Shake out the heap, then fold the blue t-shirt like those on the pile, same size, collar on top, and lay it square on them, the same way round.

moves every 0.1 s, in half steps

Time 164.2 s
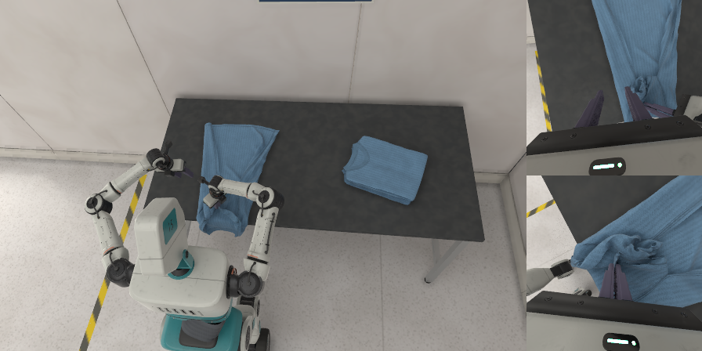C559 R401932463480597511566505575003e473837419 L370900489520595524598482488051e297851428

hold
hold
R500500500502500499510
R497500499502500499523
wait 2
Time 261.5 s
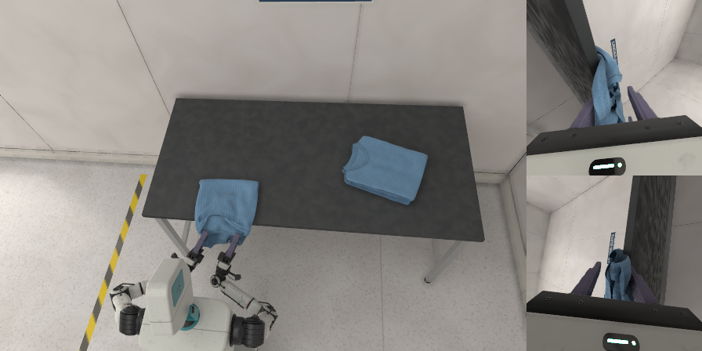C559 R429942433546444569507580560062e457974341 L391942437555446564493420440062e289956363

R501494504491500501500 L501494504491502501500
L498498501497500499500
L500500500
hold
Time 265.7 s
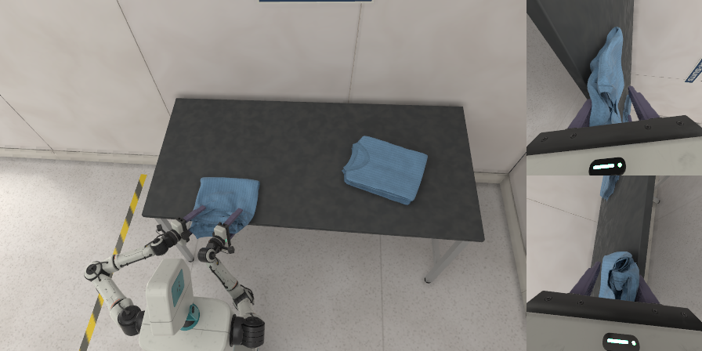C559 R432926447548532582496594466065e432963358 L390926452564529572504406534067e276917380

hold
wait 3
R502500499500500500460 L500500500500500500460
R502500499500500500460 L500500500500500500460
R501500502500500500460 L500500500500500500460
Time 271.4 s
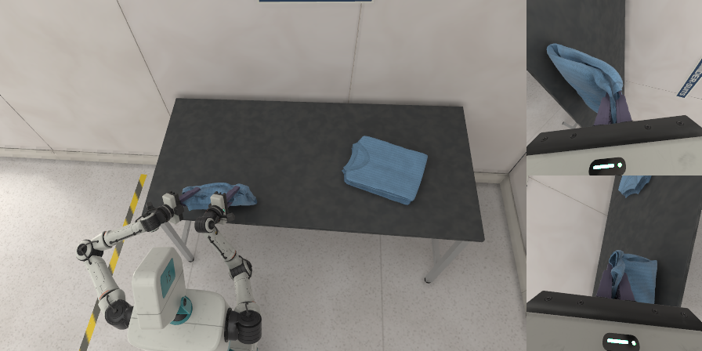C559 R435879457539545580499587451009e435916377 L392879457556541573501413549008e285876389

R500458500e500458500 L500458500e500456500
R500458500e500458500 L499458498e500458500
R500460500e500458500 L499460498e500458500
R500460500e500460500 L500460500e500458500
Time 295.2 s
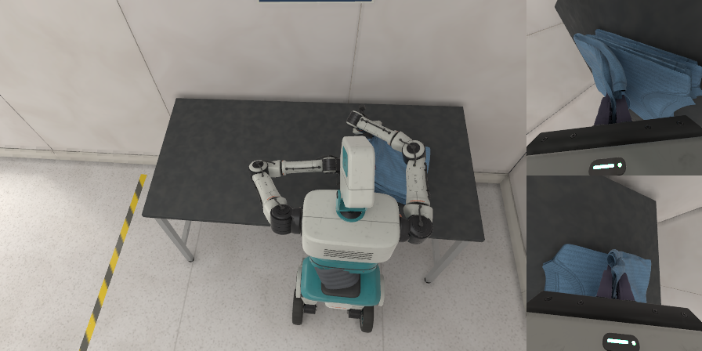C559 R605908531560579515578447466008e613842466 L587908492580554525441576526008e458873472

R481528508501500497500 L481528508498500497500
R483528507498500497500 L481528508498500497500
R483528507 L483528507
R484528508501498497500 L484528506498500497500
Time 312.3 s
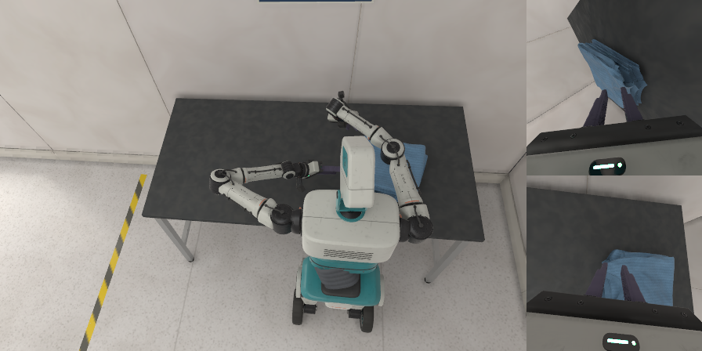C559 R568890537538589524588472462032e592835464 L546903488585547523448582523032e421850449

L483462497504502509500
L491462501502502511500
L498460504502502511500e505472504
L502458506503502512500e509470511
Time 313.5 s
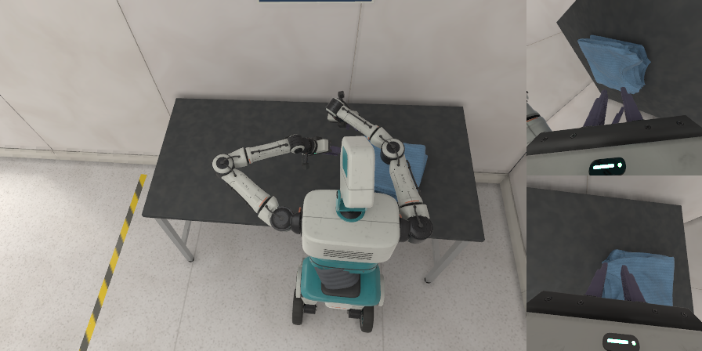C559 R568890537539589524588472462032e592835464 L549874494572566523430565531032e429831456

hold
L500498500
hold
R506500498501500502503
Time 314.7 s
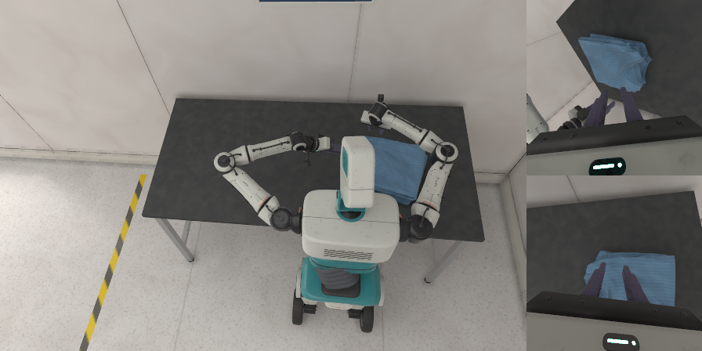C559 R596888530513593535592502460040e641834455 L550873495571566524430565531032e430830457

R573498480507500522500
R575500479507500522503
R577502478508500523500
R578502477507500524503
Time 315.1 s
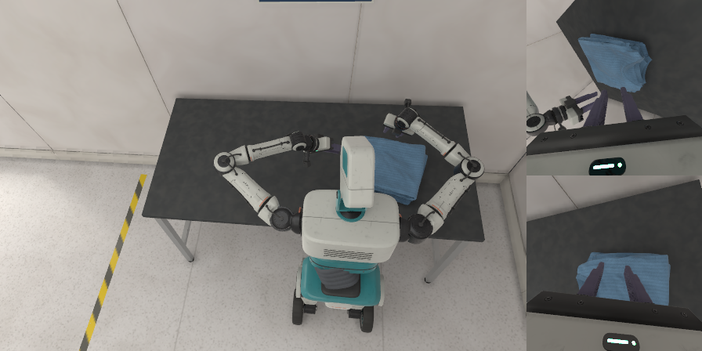C559 R612888525497591541590521461048e661840440 L550873495571566523430565531032e430830457

R580504476508500526500e567520412
R580508473509498525503
R583510473509500525500
R582514475509500525503
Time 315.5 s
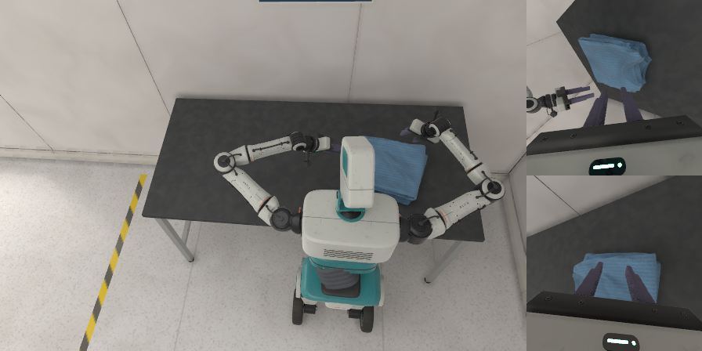C559 R630889519479586547584541463054e675845420 L550873495571566523430565531032e430830457

R577518475509500525500
R571518477509500525503
R563520482509500525500
R554524488509498525500
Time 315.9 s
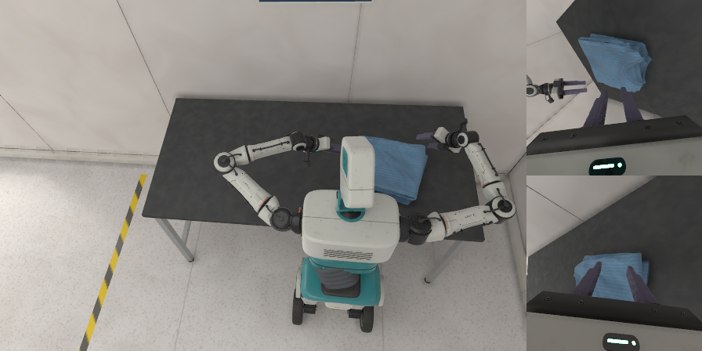C559 R646894514463576553574559467060e680849404 L550873495571566524430565531032e430830457

R545538492509498525500
R537548494511500524500
R523542499508502516500
R512528499503500508500
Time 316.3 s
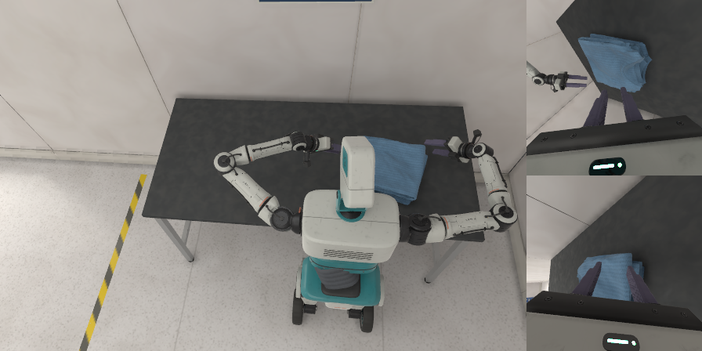C559 R655902513451565559563572472060e680852399 L550873495571566524430564531032e430830457

R504520499502500506500
R504520499
R503518501502500503500
R499518503503498505500e497524502
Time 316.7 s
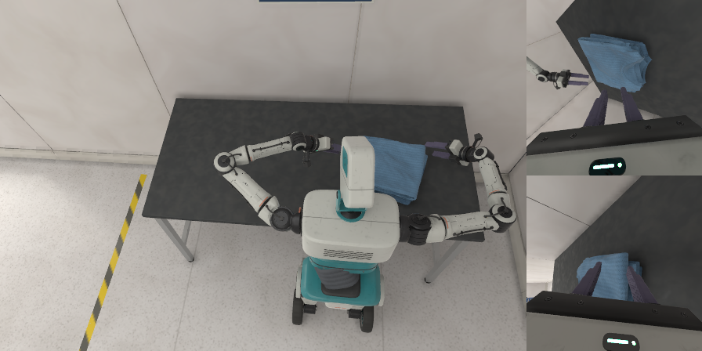C559 R656907513449562559560575474060e680854399 L550873495571566524430564531032e430830457

R503518501503500505500e496542501
R504520499502500506500e492550496
R506518498502500506500e490554499
R506516498e491542497
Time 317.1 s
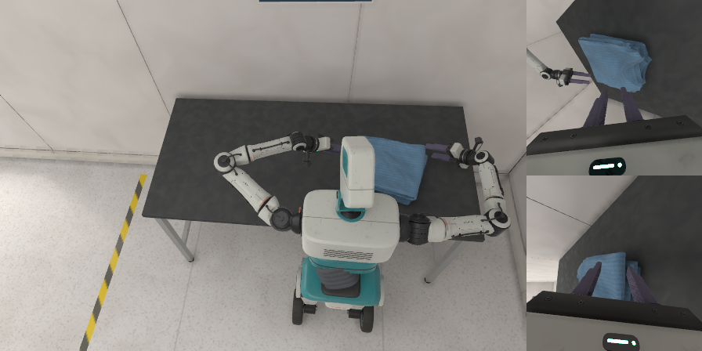C559 R656911513446558560557578475060e678864399 L550873495571566524430564531032e430830457

R506510498501502502500e495522496
hold
hold
R487510506
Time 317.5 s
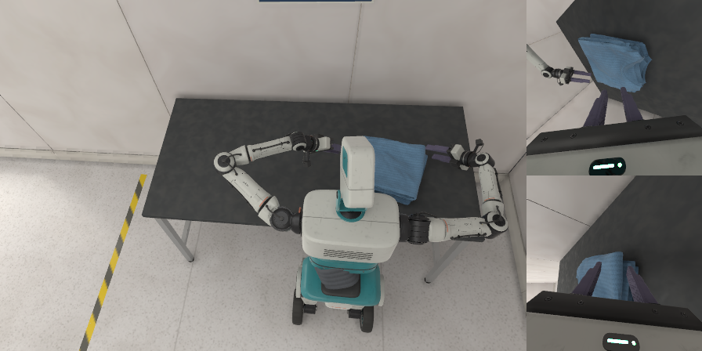C559 R657912513446558561556579475060e678867398 L550873495571566524430564531032e430830457

R479520512
R474522512
R474516512
R474512512
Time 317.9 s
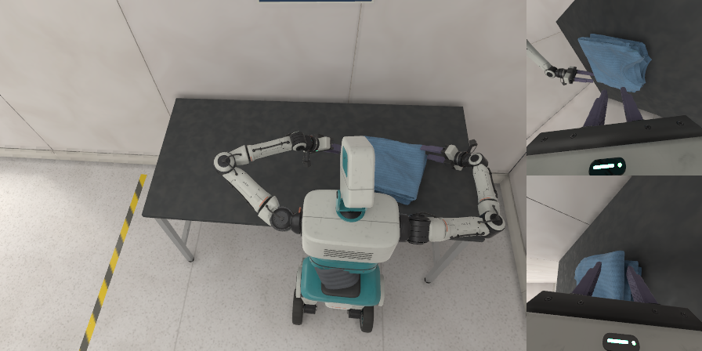C559 R652916515446558561556579475060e677870400 L550873495571566524430564531032e430830457

R476508514
R470508513
R473508511
R484506506
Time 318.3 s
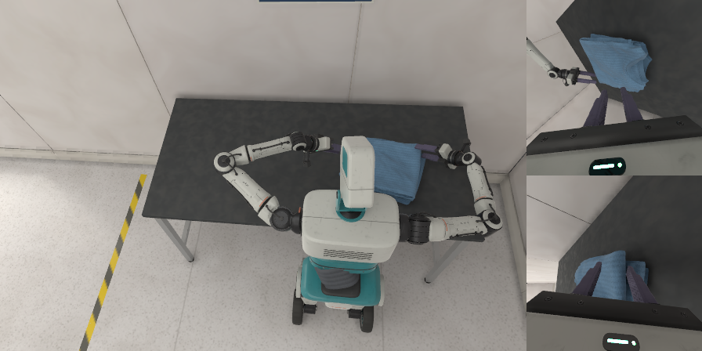C559 R646917518446558561556579475060e676872402 L550873495571566524430564531032e430830457

hold
R497504499
hold
R497504499500500500493
R499506498
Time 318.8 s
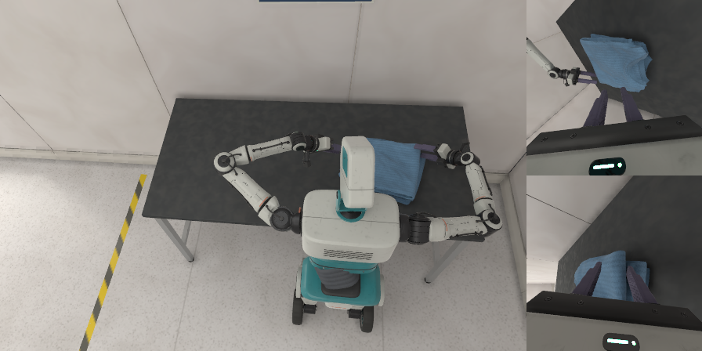C559 R646917518446558562557579476060e676872402 L550873495571566524430564531032e430830457

R502506499498498501485
R502508499
R503504501500500500493
R503504498
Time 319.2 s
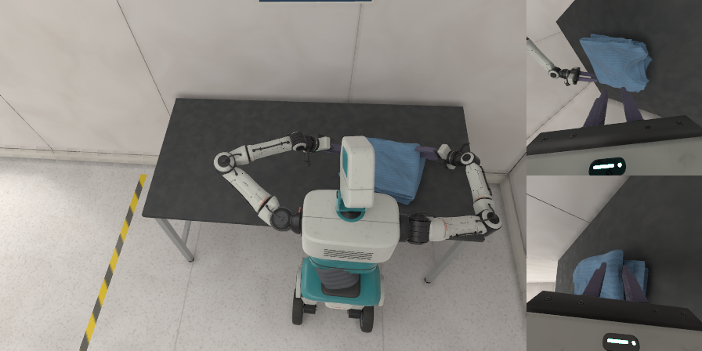C559 R646919518446558561557579475038e675872403 L550873495571566524430564531032e430830457

R503504498500500500492
R503504498
R503504498500500500493
R503504498
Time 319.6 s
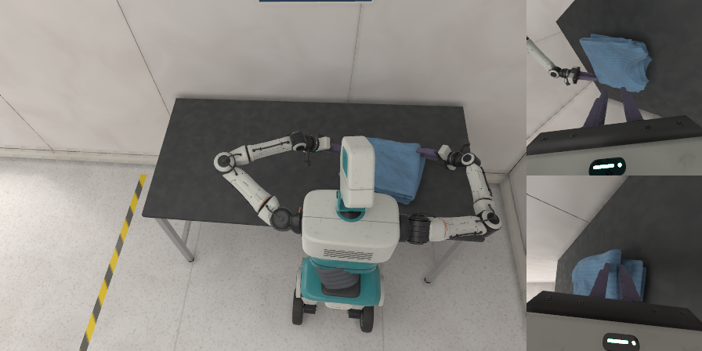C559 R647919517446558561557579475023e675872402 L550873495571566524430564531032e430830457

R503504501500500500492
R503504501
R502504499500500500494
R503504498
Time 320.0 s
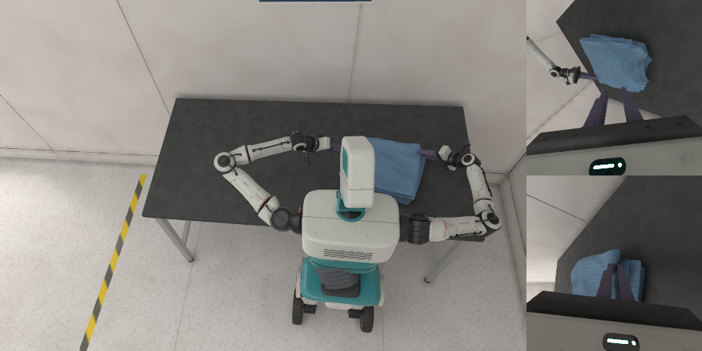C559 R648920517446558561557579475009e675873402 L550873495571566524430564531032e430830457

R503504498500500500495
R502504499
R502504499
hold
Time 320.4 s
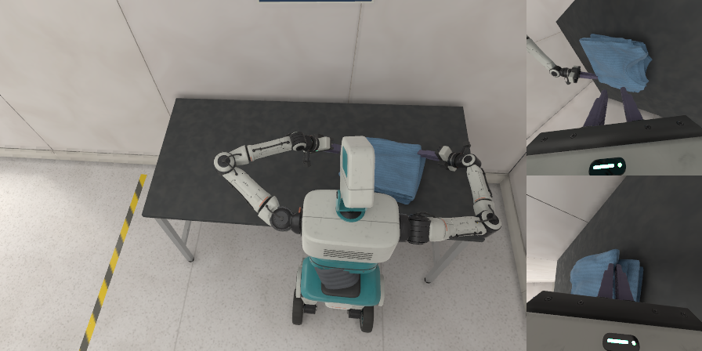C559 R648921517446558561557579475006e675873402 L550873495571566524430564531032e430830457

hold
hold
hold
hold
R502502499
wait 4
R508500497
R516500494
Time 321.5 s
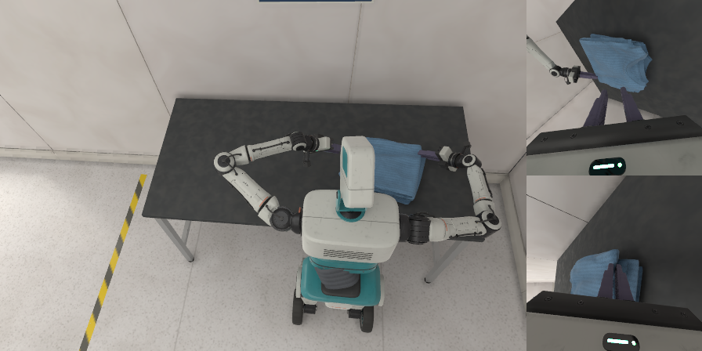C559 R649921517446558561557579475006e675873402 L550873495571566524430565531032e430830457

R517502493
R517502493
R517500493e496512493
R517500493e493520493
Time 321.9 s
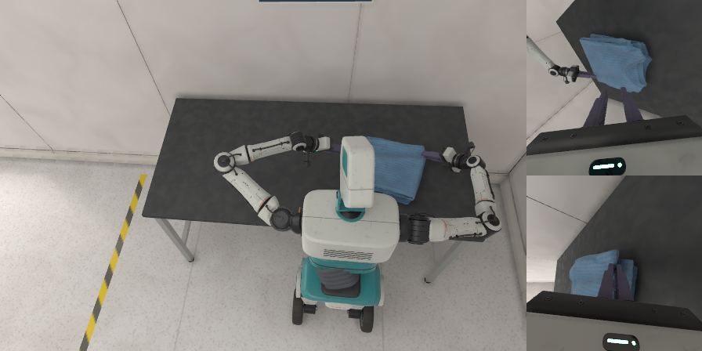C559 R652921515446558561557579475006e675874401 L550873495571566524430565531032e430830457

R511502498
R504502499
hold
hold
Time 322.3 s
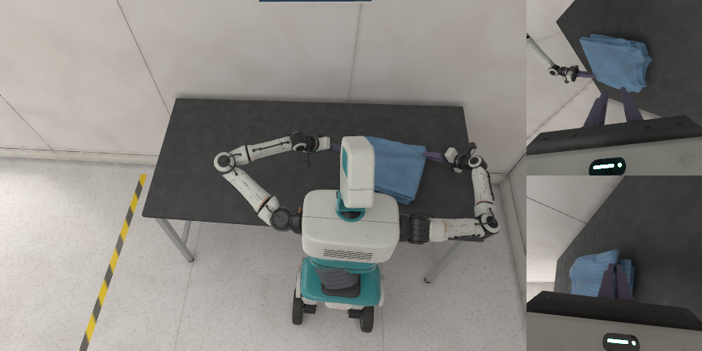C559 R654921515446558561557579475006e675876401 L550873495571566524430565531032e430830457

R502500496502502499500
R502500492
R502498489502502499500
R502498489502502499500
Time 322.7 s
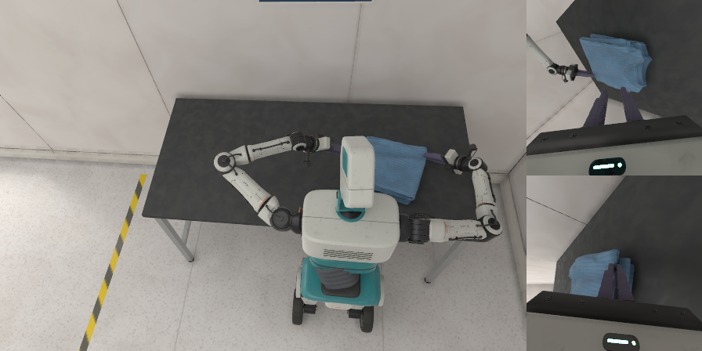C559 R654921513447558562557579475006e675874398 L550873495571566524430565531032e430830457

R501498490502502499500
R501498490
R500500493500502500500
hold
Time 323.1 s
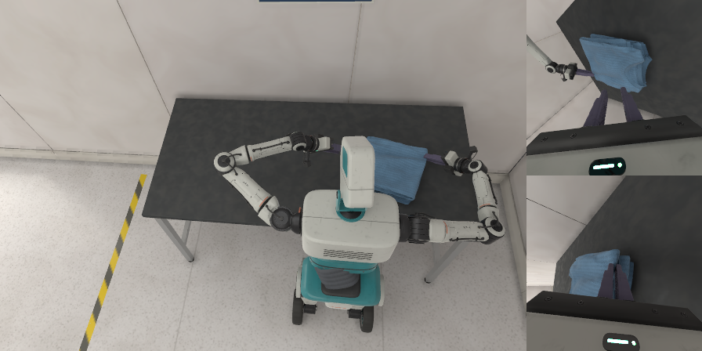C559 R654921511448557563557579475006e676873395 L550873495571566524430565531032e430830457

hold
hold
R500500500500500500534
hold
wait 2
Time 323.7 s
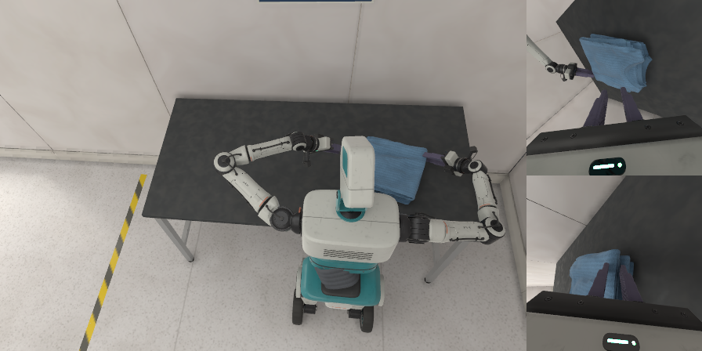C559 R654921511448557564556579475037e676873395 L550873495571566524430564531032e430830457

hold
hold
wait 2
R515492490e499506491
R527482480e498508482
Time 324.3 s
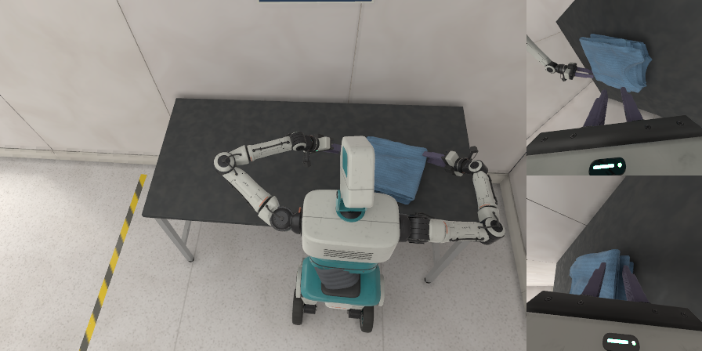C559 R655920510448557564556579475040e676873394 L550873495571566524430565531032e430830457

R528478477e499502481
R523474477500500500508e504492485
R520472479498500494500
R518470481498500489515
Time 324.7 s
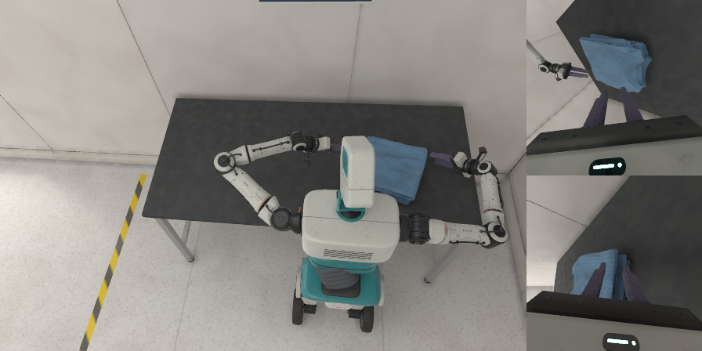C559 R661914505450559563558577475040e677871390 L550873495571566523430565531032e430830457

R518468481497502488500
R517466482496502486522
R514462481494500487500
R512458482495500489508
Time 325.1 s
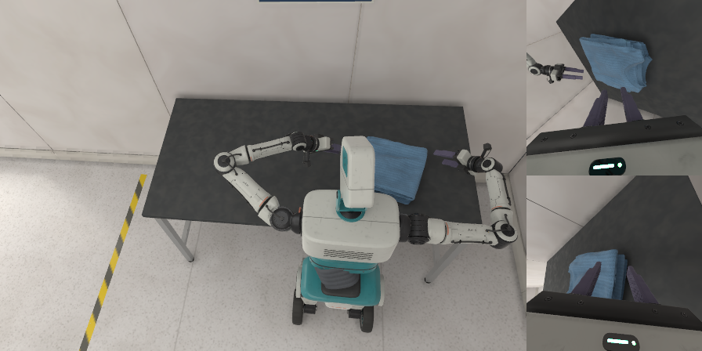C559 R665907501456565562565570471062e680859386 L550873495571566524430565531032e430830457

R508454483497502488500
R504456485497502488500e502384492
R502472492497500492500
hold
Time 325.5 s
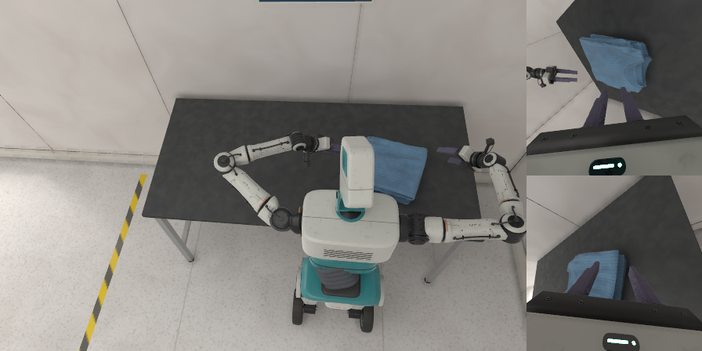C559 R666898498463570561570564469070e681840384 L550873495571566524430565531032e430830457

hold
hold
R501478480500500500510 L490492492500500500516
R505458461500500500520e487428466 L482484483500500500533
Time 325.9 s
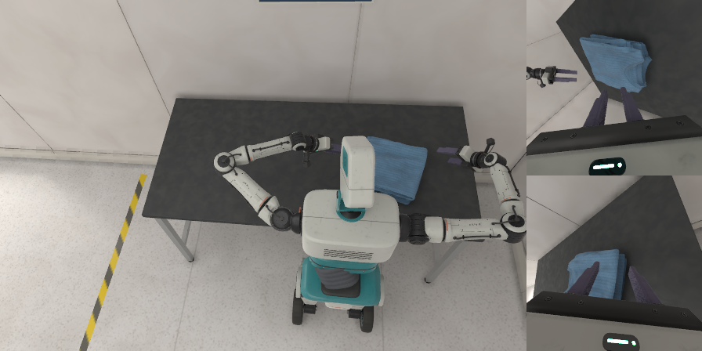C559 R666897497462570560570564469070e680836383 L549872494571566523430564531032e429830456

R508448451e486454454 L476480478
R506452451500500500529e488476453 L478482478500500500540
R506454455e487480456 L481484482498500501540
R506454455498498501520e487484458 L479482480498500501540
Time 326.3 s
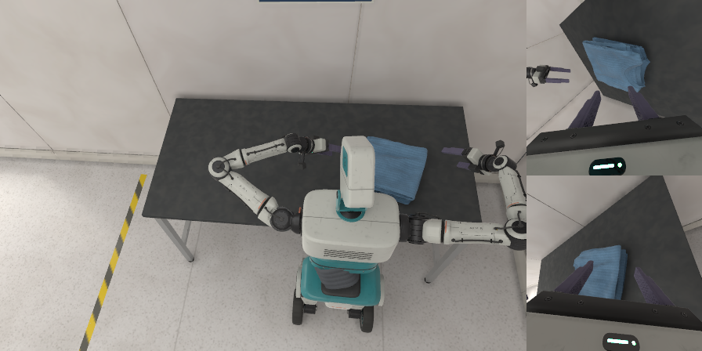C559 R668885486463570561570564469099e677828372 L544868489571566524430564531073e425830451

R506452455e485486459 L479482480500500500523
R506452455500500500510e485492459 L479482480500500500519
R503452455e487502458 L479482480
R505452453500498500510e489510462 L479482480500500500515
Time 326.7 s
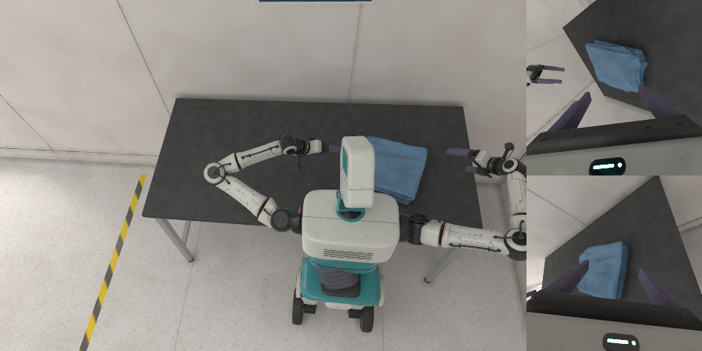C559 R669874476463570561570564469118e673826362 L539864485571566524430565530112e421830446

R506452455e490518463 L479482480
R507456460e493520471 L481482482
R502474474e496514483 L489490488
R502492492e501506497 L498498497
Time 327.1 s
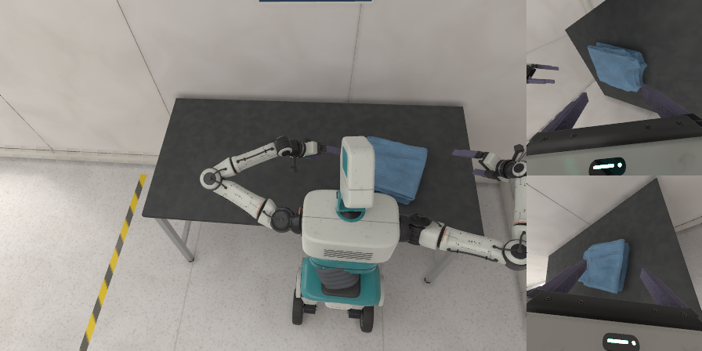C559 R670865467463570561570564470128e672829356 L536861481571566524430565531128e418831441

Re501500502
hold
hold
hold
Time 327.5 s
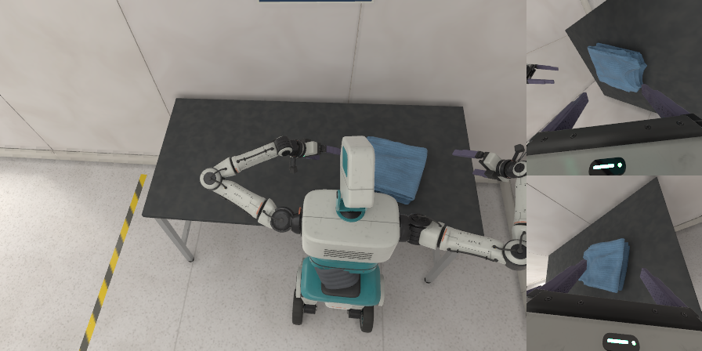C559 R670865467462570561570564470128e672829356 L536861481571566524430565531128e418831441

L500500500
hold
hold
hold
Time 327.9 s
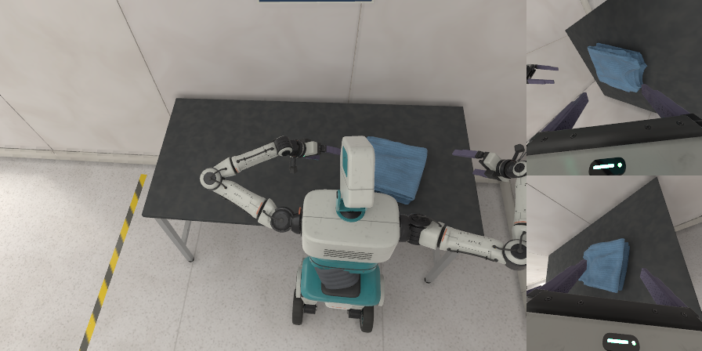C559 R670865467462570561570564470128e672829356 L536861481571566524430565531128e418831441

hold
hold
hold
hold
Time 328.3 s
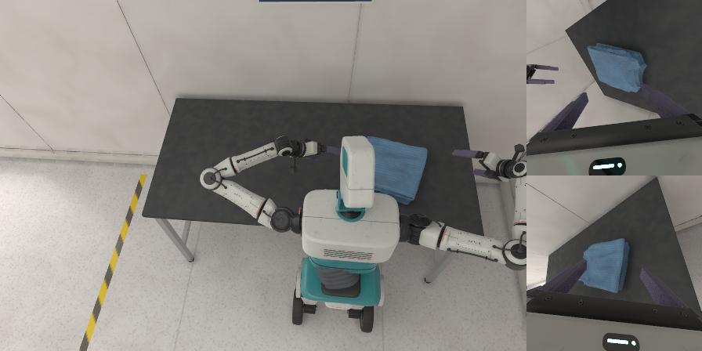C559 R670865467462570561570564470128e672829356 L536861481571566524430565531128e418831441

done
